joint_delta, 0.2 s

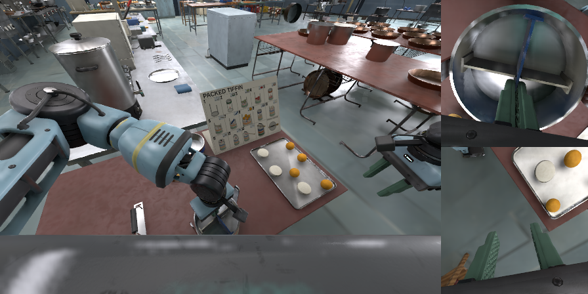R joints 124 89 -101 131 -84 96 -50, 310 -400 246, 0 0 -100, 100 4 0, 42. L joints 108 13 -112 123 81 -71 149, 286 20 103, 0 0 -100, -63 78 0, 2. Torso joints 488. Base. Head 0 49. Camera 131 0 588, 66 0 -75, 0 -100 0

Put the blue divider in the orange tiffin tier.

R501500501500501501500500 L503496488497496511502498 E500500
